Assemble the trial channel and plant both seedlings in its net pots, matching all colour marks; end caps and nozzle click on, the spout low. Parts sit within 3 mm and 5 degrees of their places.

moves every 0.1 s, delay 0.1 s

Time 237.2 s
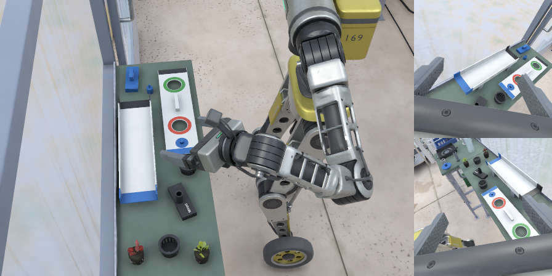C551 R497697543482548414403506524110e527730625 L484696412430545555563503577110e574719397

L502499499 B506500487
R501500499 L503499499
hold
hold
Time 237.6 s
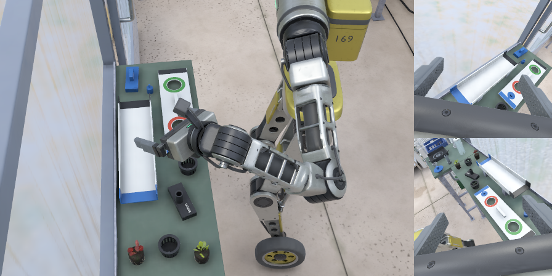C551 R495697547477548416405506529110e529730628 L475695417433545559567503574110e564719398

hold
hold
hold
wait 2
L499500500498500501500
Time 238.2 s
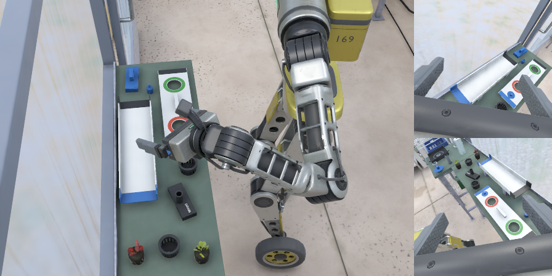C551 R495697547477548416404505529110e529730628 L475696417433545559567503574110e564719398

L497501500496501502500
L495502500494501503500
L494502499491502505500
L493502500489502506500
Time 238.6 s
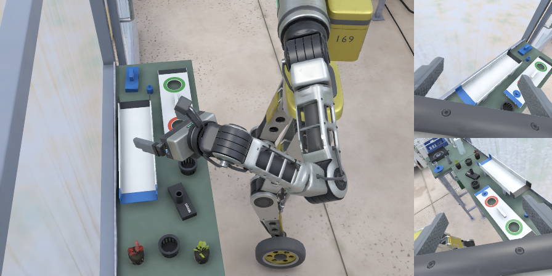C551 R495697547477548416404505529110e529730628 L474696417432547556568511573110e564719397

L491503500487502507500
L490503499485503508500e494500500
L489503498482504508500e491501500
L488502498480505509500
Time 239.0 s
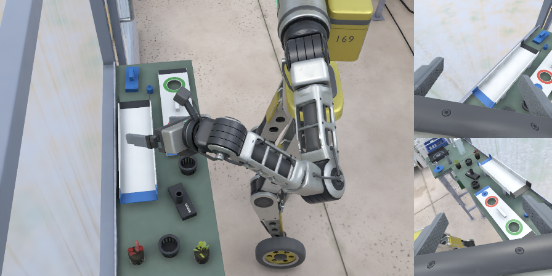C551 R495697547477548416404505529110e529730628 L469697417429550549568534565110e562718397

L487501498478505511500
L486500498475506512500
L485499498472507512500e493497499
L485498498470507512500e491498499
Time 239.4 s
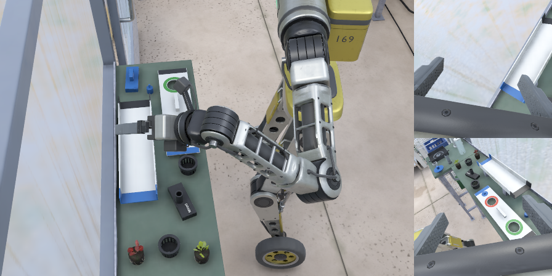C551 R495697547477548416404505529110e529730628 L463698416424553536565565540110e560717396

L484496498468508513500e492497499
L484494497466509513500e491495499
L485490498463509513500e493493498
L485488499461510513500e493494498
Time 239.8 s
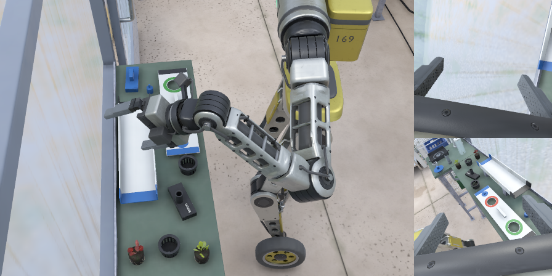C551 R495697547477548416404505529110e529730628 L456695415417552519551586492110e556715396

L486486500458510512500e493494498
L486483500456510512500e491495499
L487479502454510512500e492494499
L488476504452510512500e494493498
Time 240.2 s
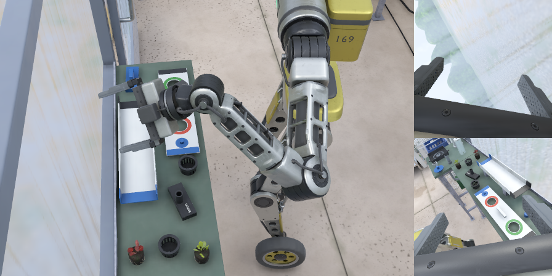C551 R495697547477548416404506529110e529730628 L450689415409542502530568433110e552712395

L490473507450509512500e494493498
L490468510447508514500e493493499
L489462514445507517500e494493499
L488460520452506522500e494496500
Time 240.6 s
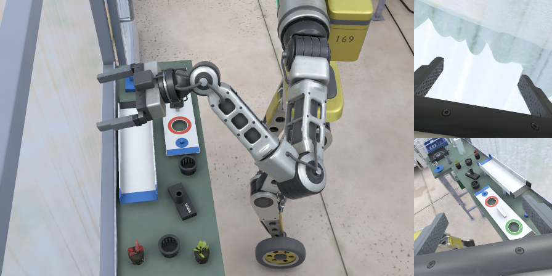C551 R495697547477548416404505529110e529730628 L445675419402517490510501401110e549709394

L488465525466508524500e495500501
L489474528481512523500e498503501
L492483530489515520500e499505501
L497491534491518517500e498507502
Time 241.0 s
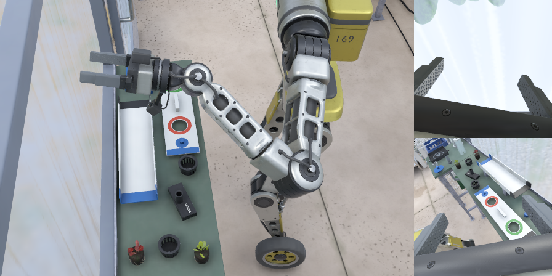C551 R495697547477548416404505529110e529730628 L440661430402480504505459409110e547707394

L503496541491520516500e498507502
L510498549489523515500e497506502
L521497558485526515500e494506503
L533494566483528517500e491505503
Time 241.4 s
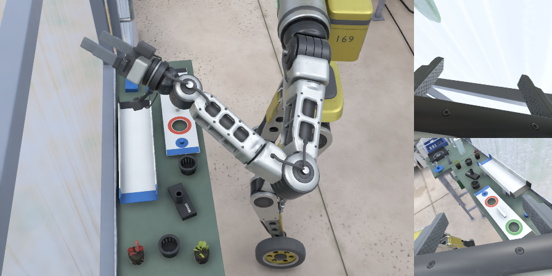C551 R495697547477548416404505529110e529730628 L443660450416462539487444418110e546710395

L546494572480530519500e487503504
L555501575476530519500e484503505
L559510570474529518500e482502505
L559522560472528516500e482501505
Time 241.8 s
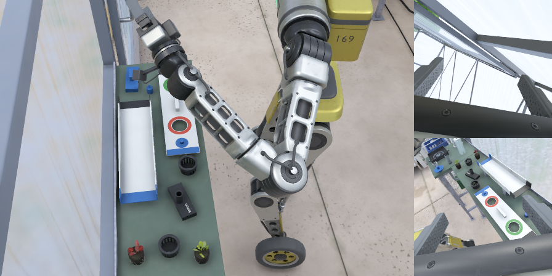C551 R495697547477548416404505529110e529730628 L464659481455463581477417450110e541712397

L556533549470525515500e482498505
L549541538468522514500e482497505
L542546528467518512500e481495506
L533549517467515511500e482493505
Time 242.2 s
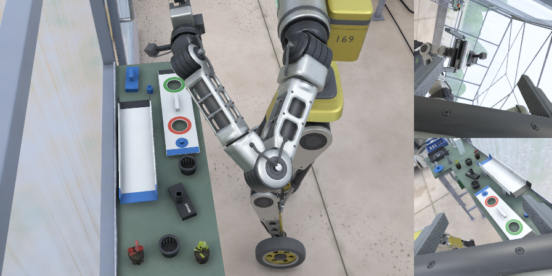C551 R495697547477548416404506529110e529730628 L487675501493501600488401500110e533711399

L524550506466511511500e483492505
L516548497467508511500e484492506
L508544490468505511500e485491505
L501539484469502510500e485490506
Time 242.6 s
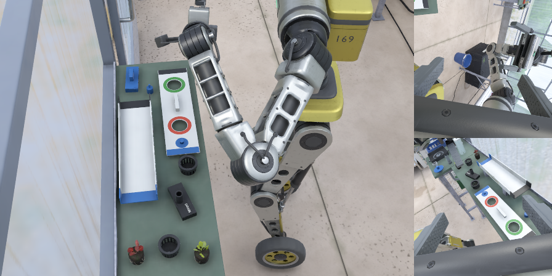C551 R495697547477548416404505529110e529730628 L496697503503550587508413549110e526708402

L496533480470499510500e486490505
L492527477472497510500
L489520475475496510500
L488514474477495510500
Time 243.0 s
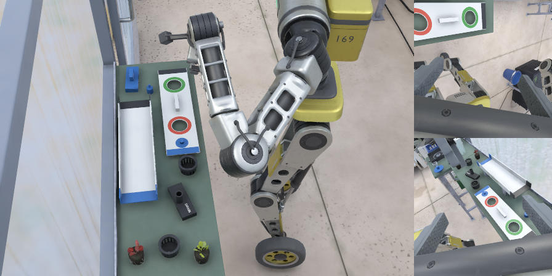C551 R495697547477548416404505529110e529730628 L494710494491582557518445582110e520703404

L487509474479494510500
L487504476481493509500
L489501478484493509500
L490499480486494508500
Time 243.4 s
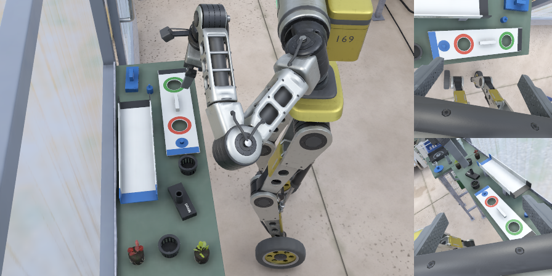C551 R495697547477548416404505529110e529730628 L488714483473592528515475596110e516699406

L491497481488494507500
L492496484490494507500
L494496487492495506500
L496496490494496504500
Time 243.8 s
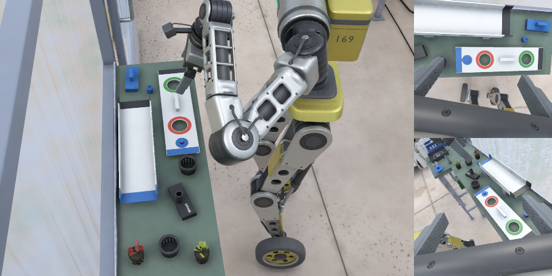C551 R495697547477548416404505529110e529730628 L484712475461592509508494599110e514696407

L497497493495497503500
L498498496
hold
hold
